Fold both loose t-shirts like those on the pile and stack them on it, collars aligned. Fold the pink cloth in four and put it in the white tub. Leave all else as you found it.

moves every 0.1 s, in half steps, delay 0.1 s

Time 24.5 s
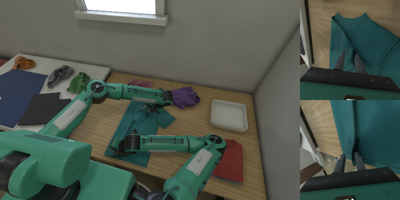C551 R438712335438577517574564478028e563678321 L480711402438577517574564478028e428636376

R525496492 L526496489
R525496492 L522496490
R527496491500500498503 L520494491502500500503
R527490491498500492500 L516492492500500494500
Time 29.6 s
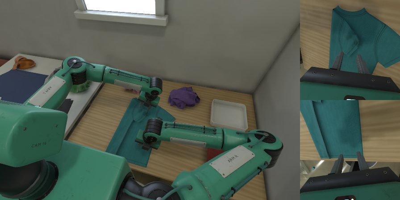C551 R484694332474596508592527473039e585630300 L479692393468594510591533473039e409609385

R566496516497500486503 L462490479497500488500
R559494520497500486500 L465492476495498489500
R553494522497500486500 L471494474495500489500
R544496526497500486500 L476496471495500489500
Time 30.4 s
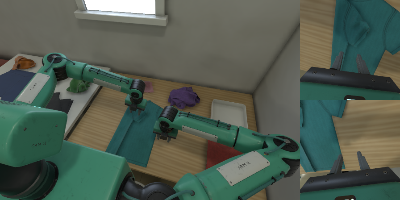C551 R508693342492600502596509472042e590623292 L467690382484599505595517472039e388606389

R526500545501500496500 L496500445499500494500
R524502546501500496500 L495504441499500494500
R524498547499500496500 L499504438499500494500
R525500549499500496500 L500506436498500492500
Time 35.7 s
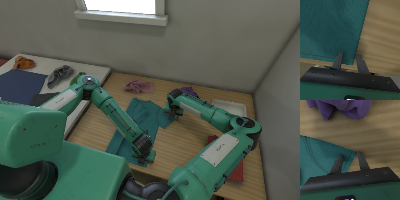C551 R525718387500600500596500472042e575632315 L482718322500600500596500472039e417631380

R496504499 L496504499
R494504500500500498495 L494504501500498498494
R492504500 L492504502
R492504500500500498494 L492504500500500500495
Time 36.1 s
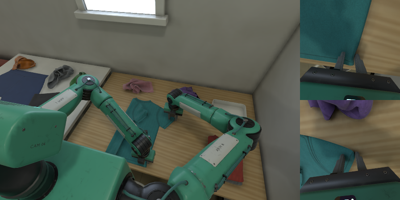C551 R525718388499600500596501472030e575632316 L482718322500600500596500472029e417631380

R492504500 L490504501
R491504498500500500495 L492504500500500498495
R491504498 L492504502
R492504500500500498495 L492504502500500500496
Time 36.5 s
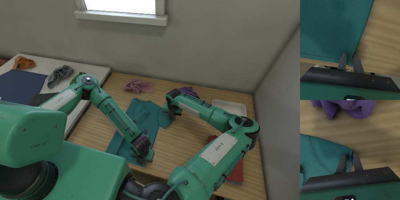C551 R523718388499600500596501472019e574632316 L481718322500600500596500472019e416631380

R492504500 L490504501
R492504500500500500493 L490504501500500500493
R490504501500500500493 L488504503500500500493
R492504500 L490504502
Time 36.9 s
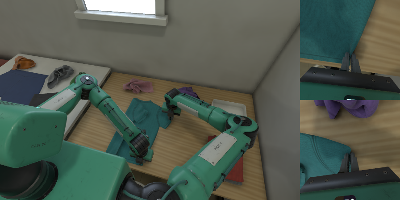C551 R522718389500600500596500472005e573632317 L479718323500600500596500472006e415631381

hold
L494504500
hold
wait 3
Re495484512
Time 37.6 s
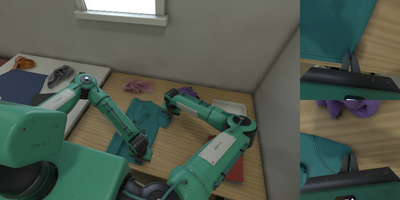C551 R521718389500600500596500472005e573632318 L479718323501600500596500472006e414631381

Re494470516
R496502499e492474517
R491486498497500497500e491490513 L494496500499500496500
R488468501497500495500e491490513 L492490500499500494500
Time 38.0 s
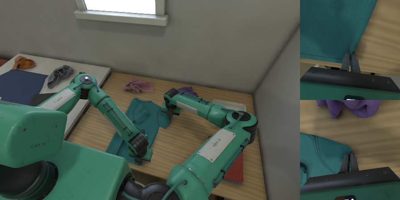C551 R521717389500600500596500472005e572627320 L478718323501600500596499472006e414631381

R482456502498500492500 L490484501498500492500
R480452503498500492500 L492482500498500492500
R476454504498500490500 L490480501498500490500
R475454506497500488500 L490480501498500490500
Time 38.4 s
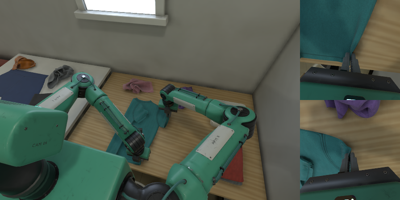C551 R518710390505600498596495472005e571624322 L477715323506600499596494472006e410630383

R468454506497500488500 L488482501498500490500
R465454507497500488500 L486482501495500489500
R461456508497500488500 L484482504495500489500
R457458511497500486500e454476540 L484484504497500488500
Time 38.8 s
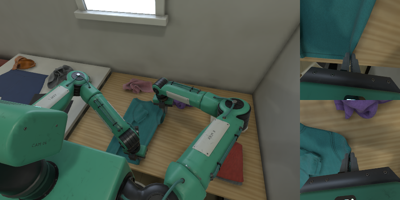C551 R512700391513599496595487472005e565619328 L475711324513599496595486473006e402629385

R453462512495500487500e445474545 L482484502497500486500
R450464513497500486500 L482484502497500486500
R445468512497500486500 L480486503497500486500
R443474512497500486500 L480488503495500487500
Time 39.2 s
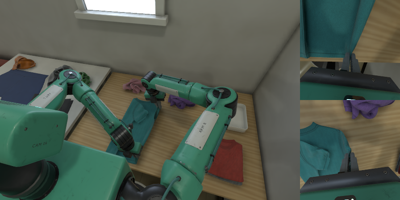C551 R502692394522597493593477473005e555613337 L472708325522597494593477473005e393629387

R442480515497500486500e426480541 L478490503495500487500e443500504
R442486515497500486500e420480541 L478492503497500486500e441498505
R442490515497500486500 L478494503497500486500
R441498513497500486500 L480496503497500486500
